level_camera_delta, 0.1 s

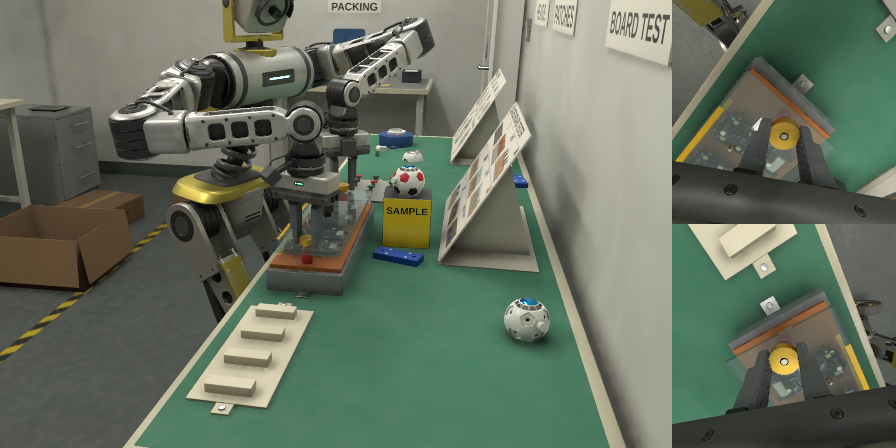R -51 396 1044, 0 100 0, -89 0 46, 27. L 17 396 1388, 0 100 0, 95 0 31, 27. Base. Camera 1291, 0 33 94, 100 0 0

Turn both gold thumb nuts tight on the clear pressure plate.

R501500500500557501494 L500500500500556500494 B500500500
